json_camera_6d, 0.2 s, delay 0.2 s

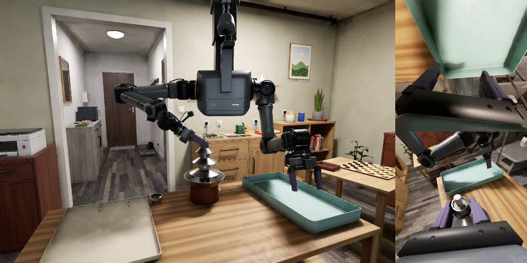R 33 56 975, 85 50 18, 13 14 -98, 41. L 449 230 844, 7 98 -17, 100 -6 4, 94. Base. Camera 473, 0 -99 -14
{"right": {"position": [0.033, 0.056, 0.975], "rotation": [0.518, -0.854, -0.049, 0.131, 0.135, -0.982], "gripper": 0.041}, "left": {"position": [0.449, 0.230, 0.844], "rotation": [-0.026, 0.167, 0.986, 0.997, -0.063, 0.037], "gripper": 0.094}, "base": [0.000, 0.000, 0.000]}

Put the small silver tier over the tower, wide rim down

{"right": {"position": [0.033, 0.057, 0.975], "rotation": [0.523, -0.851, -0.049, 0.129, 0.136, -0.982], "gripper": 0.059}, "left": {"position": [0.449, 0.230, 0.844], "rotation": [-0.026, 0.167, 0.986, 0.997, -0.063, 0.036], "gripper": 0.094}, "base": [0.000, 0.000, 0.000]}
